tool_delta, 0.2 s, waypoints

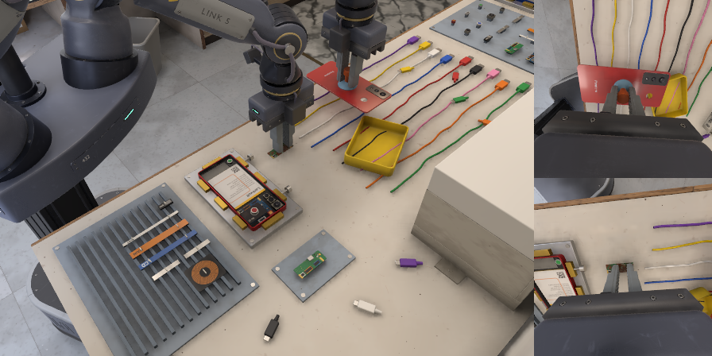R 4 556 584, 0 100 0, 77 0 64, 14. L 134 493 694, 0 100 0, 64 0 -77, 18. Camera 1372, -3 75 67, 100 5 0

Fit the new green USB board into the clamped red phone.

R495497483500500499500 L499500500500500500482
